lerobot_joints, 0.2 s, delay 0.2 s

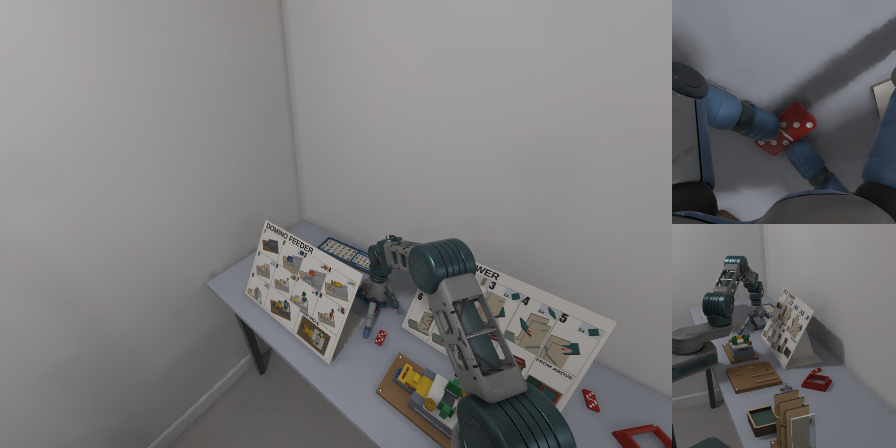R joints 10 -42 54 80 0 45 -54, 615 217 -10, 0 0 -100, 6 100 0, 16, tips 0 -18 127, 127 0 136, 0 17 127, -126 0 136. Torso joints 591. Base. Camera 22 187 778, 78 23 -58, 29 -96 0
{"j1.pos": 10.2, "j2.pos": -42.3, "j3.pos": 54.1, "j4.pos": 80.3, "j5.pos": -0.2, "j6.pos": 45.5, "j7.pos": -54.3, "grip.pos": 10, "thumb_x.pos": 0.0, "thumb_y.pos": -17.7, "thumb_z.pos": 127.0, "index_x.pos": 126.6, "index_y.pos": 0.0, "index_z.pos": 135.6, "middle_x.pos": 0.0, "middle_y.pos": 17.4, "middle_z.pos": 126.9, "ring_x.pos": -126.4, "ring_y.pos": 0.0, "ring_z.pos": 135.8, "t1.pos": 591.1, "forward.pos": 0.0, "left.pos": 0.0, "turn_left.pos": 0.0}

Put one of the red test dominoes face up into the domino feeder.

{"j1.pos": 10.2, "j2.pos": -42.4, "j3.pos": 53.0, "j4.pos": 80.9, "j5.pos": -0.2, "j6.pos": 46.4, "j7.pos": -54.2, "grip.pos": 1, "thumb_x.pos": 0.0, "thumb_y.pos": -15.7, "thumb_z.pos": 126.2, "index_x.pos": 119.2, "index_y.pos": 0.0, "index_z.pos": 143.0, "middle_x.pos": 0.0, "middle_y.pos": 13.9, "middle_z.pos": 124.6, "ring_x.pos": -119.9, "ring_y.pos": 0.0, "ring_z.pos": 142.3, "t1.pos": 590.6, "forward.pos": 0.1, "left.pos": 0.0, "turn_left.pos": 0.0}
